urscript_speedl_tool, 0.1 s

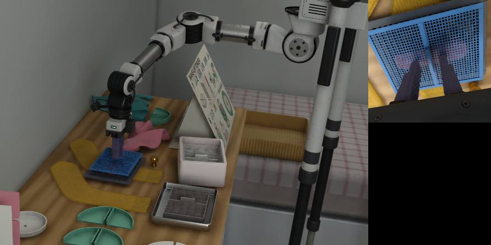R -138 811 1699, 0 100 -1, 21 1 98, 28. Base. Camera 870, 3 38 93, 100 -8 0

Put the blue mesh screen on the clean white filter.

speedl(in_tool([0.002, 0.003, 0.012, 0.00, 0.00, 0.00]), a=5)
rq_move(190)
set_base([0.000, 0.000, 0.00])
